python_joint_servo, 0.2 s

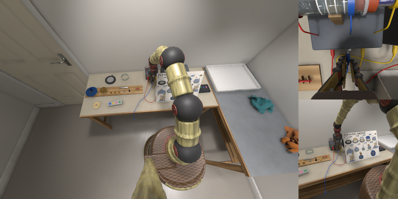R joints -8 41 26 69 0 43 8, 717 95 52, 1 0 -100, 0 -100 0, 10. Torso joints 257. Base. Camera 44 188 928, 45 -4 -89, -8 -100 0
arm.servo_j([-0.135, 0.721, 0.448, 1.212, 0.003, 0.746, 0.131])
arm.gripper.move(0.010)
torso.move(0.257)
base.move(0.000, 0.000, 0.000)

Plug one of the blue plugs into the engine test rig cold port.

arm.gripper.move(0.000)
